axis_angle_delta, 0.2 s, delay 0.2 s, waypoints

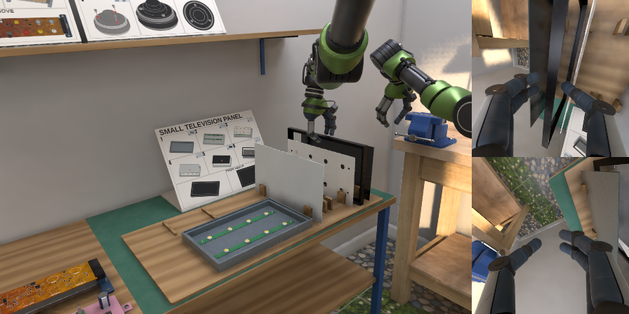R 576 -311 253, 24 -4 -97, 17 99 0, 27, tips 0 -23 146, 12 22 147, -12 22 147. L 664 -106 214, 9 -39 -92, -22 89 -40, 34, tips 0 26 145, 12 -25 147, -12 -25 147. Base. Camera -316 576 556, 89 -32 -33, -36 -93 -6

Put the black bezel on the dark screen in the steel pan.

right position: 0.0 0.0 0.0; gripper: 2.8; thumb: 0.0 0.0 0.0; index: 0.0 0.0 0.0; middle: 0.0 0.0 0.0
left position: -0.1 0.0 -0.8; rotation: 0.17 -0.50 -0.85 0.5; gripper: 3.4; thumb: 0.0 0.0 0.0; index: 0.0 0.0 0.0; middle: 0.0 0.0 0.0
base: 0.0 0.0 0.0
